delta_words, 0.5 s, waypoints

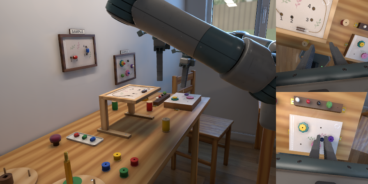R 263 273 1189, -10 99 6, 49 0 87, 12. L 93 167 907, 0 100 0, 11 0 99, 51. Base. Camera 380, -1 25 97, 100 3 0

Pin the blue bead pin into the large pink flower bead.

R right 31 down 10 near 37 tipaway 0 close 12 L right 0 tipaway 0 B500500500
